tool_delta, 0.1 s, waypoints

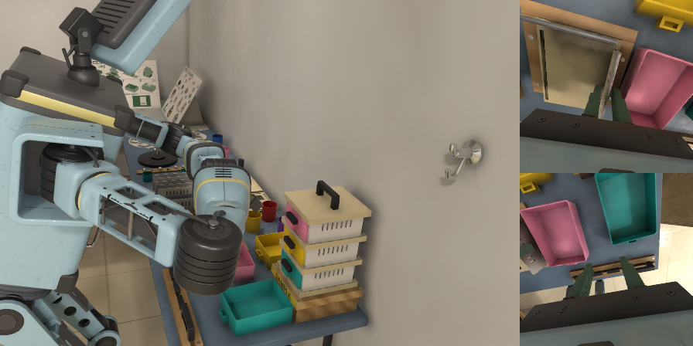R -63 594 864, -1 100 0, 36 0 -93, 48. L -90 680 1073, -1 100 0, 35 0 -94, 20. Base. Camera 738, 3 40 92, 100 -6 0

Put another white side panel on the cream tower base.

R500500500500501500501 L500500496500501501500 B500500500
